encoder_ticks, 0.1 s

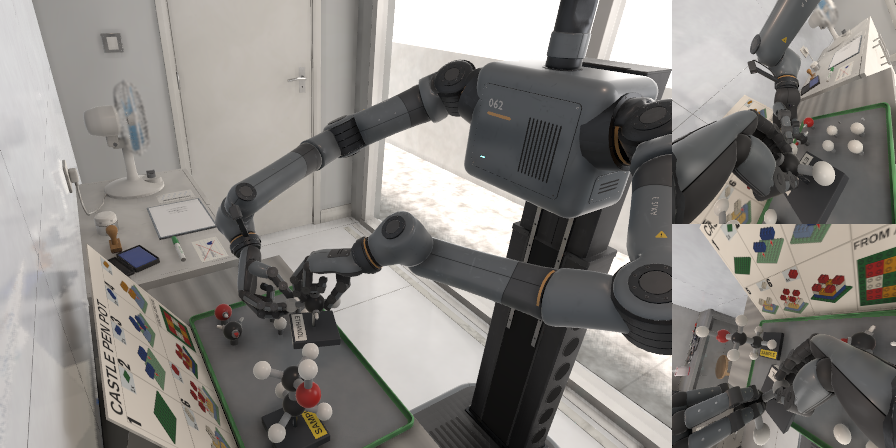R joints 45 46 -48 70 119 -66 35, 581 -107 946, -56 79 -23, 69 30 -65, 12, tips 14 35 122, 25 60 124, 6 66 126, -14 43 57. L joints 51 44 -79 112 10 -43 60, 534 -64 966, 26 -14 -96, -67 68 -28, 29, tips 14 -19 124, 25 -64 125, 6 -66 125, -14 -42 56. Torso joints 742. Base. Camera 838 536 1481, -44 -76 -47, -87 49 2
2560,2568,1498,2840,3404,1294,2444,12,14,35,122,25,60,124,6,66,126,-14,43,57,2629,2549,1148,3322,2156,1558,2729,29,14,-19,124,25,-64,125,6,-66,125,-14,-42,56,742,0,0,2048

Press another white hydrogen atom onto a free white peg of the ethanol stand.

2560,2569,1499,2838,3404,1293,2442,9,14,34,122,25,61,124,6,66,126,-13,43,57,2629,2553,1149,3329,2156,1556,2730,14,24,-73,98,23,-38,113,6,-40,111,-13,-42,57,742,0,0,2048
